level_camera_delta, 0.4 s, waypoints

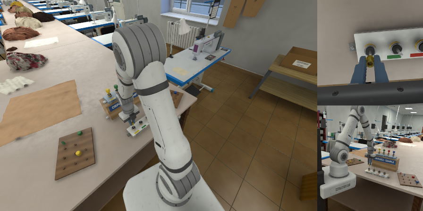R -171 630 442, 0 100 0, 71 0 71, 13. Base. Camera 730, 0 73 69, 100 0 0

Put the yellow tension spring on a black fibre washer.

R501522500500500500494 B500500500
